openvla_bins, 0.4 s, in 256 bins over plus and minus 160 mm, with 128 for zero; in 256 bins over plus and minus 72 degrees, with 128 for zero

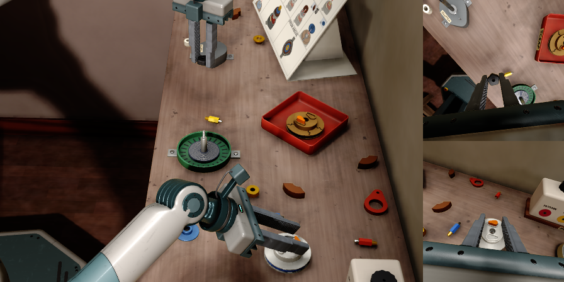R 158 181 1170, 80 31 51, 22 64 -74, 40. L -20 -191 1450, 0 75 66, 86 34 -39, 28. Base. Camera 951, 0 -75 -66

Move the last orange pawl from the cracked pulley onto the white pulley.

128 117 121 128 126 126 80 128 128 128 128 128 128 0 128 128 128
